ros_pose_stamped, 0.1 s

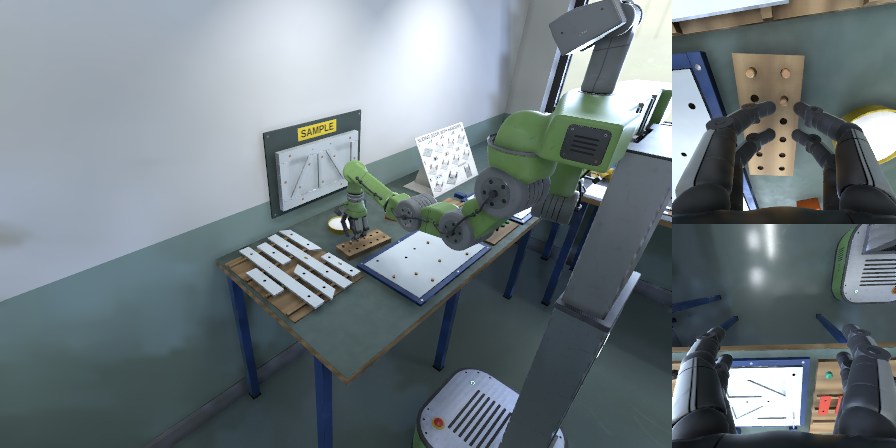R 151 -602 129, 0 0 -100, 0 100 0, 126, tips 18 -74 147, 18 74 147, -18 74 147, -18 -74 147. L 634 101 57, -2 1 -100, 99 -12 -2, 19, tips 18 18 147, 18 -17 146, -18 -18 147, -18 18 147. Base. Camera -185 959 809, 63 -59 -51, -68 -73 0
right_pose: {position: {x: 0.1505, y: -0.6016, z: 0.1286}, orientation: {x: 0.000, y: -1.000, z: -0.001, w: 0.001}}
right_gripper: {position: 0.1261}
right_thumb: {thumb_x: 0.0184, thumb_y: -0.0738, thumb_z: 0.1467}
right_index: {index_x: 0.0184, index_y: 0.0737, index_z: 0.1467}
right_middle: {middle_x: -0.0184, middle_y: 0.0737, middle_z: 0.1467}
right_ring: {ring_x: -0.0184, ring_y: -0.0737, ring_z: 0.1467}
left_pose: {position: {x: 0.6340, y: 0.1011, z: 0.0570}, orientation: {x: -0.747, y: -0.665, z: 0.004, w: 0.007}}
left_gripper: {position: 0.0188}
left_thumb: {thumb_x: 0.0184, thumb_y: 0.0176, thumb_z: 0.1466}
left_index: {index_x: 0.0184, index_y: -0.0171, index_z: 0.1462}
left_middle: {middle_x: -0.0184, middle_y: -0.0177, middle_z: 0.1465}
left_ring: {ring_x: -0.0184, ring_y: 0.0176, ring_z: 0.1465}
base: {forward: 0.0000, left: 0.0000, turn_left: 0.000}

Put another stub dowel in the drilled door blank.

right_pose: {position: {x: 0.1495, y: -0.6015, z: 0.1288}, orientation: {x: 0.000, y: -1.000, z: -0.001, w: 0.001}}
right_index: {index_x: 0.0184, index_y: 0.0736, index_z: 0.1467}
left_pose: {position: {x: 0.6344, y: 0.1006, z: 0.0561}, orientation: {x: -0.747, y: -0.665, z: -0.001, w: 0.001}}
left_thumb: {thumb_x: 0.0184, thumb_y: 0.0173, thumb_z: 0.1465}
left_index: {index_x: 0.0184, index_y: -0.0171, index_z: 0.1463}
left_middle: {middle_x: -0.0184, middle_y: -0.0176, middle_z: 0.1469}
left_ring: {ring_x: -0.0184, ring_y: 0.0171, ring_z: 0.1469}
base: {forward: 0.0001, left: 0.0000, turn_left: 0.000}
